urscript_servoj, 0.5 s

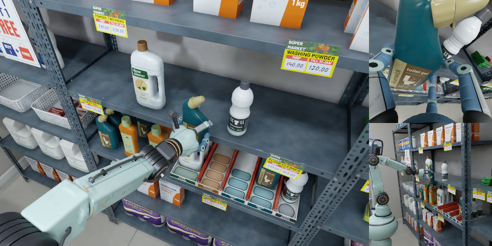R joints 7 -15 129 20 -15 72, 517 -86 462, 94 -21 -25, -21 -98 2, 73, tips 0 -81 144, 17 19 147, -20 19 147. Torso joints 313. Base. Camera -69 -287 1071, 66 30 -69, 41 -91 0
servoj([0.1253, -0.2653, 2.2496, 0.3467, -0.2532, 1.2507])
rq_move(124)
set_thumb([0.000, -0.081, 0.144])
set_index([0.017, 0.019, 0.147])
set_middle([-0.020, 0.019, 0.147])
set_torso([0.313])
set_base([0.000, 0.000, 0.0000])

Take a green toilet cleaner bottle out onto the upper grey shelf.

servoj([-0.0250, -0.2091, 2.0610, 1.1645, -0.2618, 0.4690])
rq_move(150)
set_thumb([0.000, -0.054, 0.151])
set_index([0.013, 0.000, 0.142])
set_middle([-0.014, -0.002, 0.141])
